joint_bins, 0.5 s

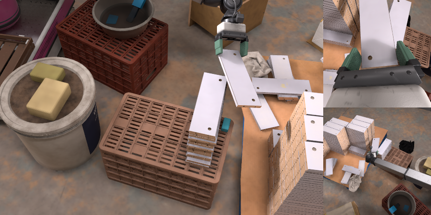R joints -82 76 328 318 -62 -67 -103, 262 1165 529, 85 14 -52, 31 -92 25, 89. Camera 1223 1069 1455, -58 -10 -81, -17 99 0

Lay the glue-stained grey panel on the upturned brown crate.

136 129 129 129 134 111 180 203
